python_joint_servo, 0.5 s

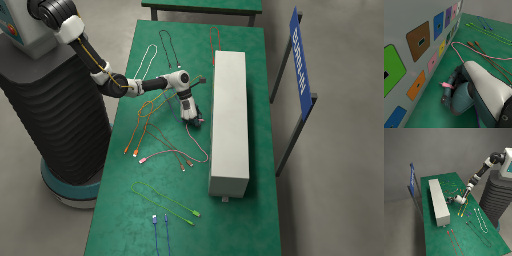R joints 2 28 62 -15 -81 154, 289 -613 -5, 27 -39 -88, -82 -57 0, 0, tips 19 37 103, 19 56 106, 7 44 70, -10 40 62, -21 39 56. Torso joints 439. Base. Camera -530 -1156 1344, 47 34 -82, 62 -79 3
arm.servo_j([0.041, 0.493, 1.076, -0.256, -1.406, 2.687])
arm.gripper.move(0.000)
arm.move_thumb(0.019, 0.037, 0.103)
arm.move_index(0.019, 0.056, 0.106)
arm.move_middle(0.007, 0.044, 0.070)
arm.move_ring(-0.010, 0.040, 0.062)
arm.move_little(-0.021, 0.039, 0.056)
torso.move(0.439)
base.move(0.000, 0.000, 0.000)

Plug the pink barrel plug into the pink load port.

arm.servo_j([-0.086, 0.601, 1.316, -0.129, -1.538, 2.674])
arm.move_thumb(0.018, 0.041, 0.103)
arm.move_index(0.019, 0.051, 0.104)
arm.move_middle(0.007, 0.044, 0.064)
arm.move_ring(-0.010, 0.041, 0.057)
arm.move_little(-0.021, 0.041, 0.052)
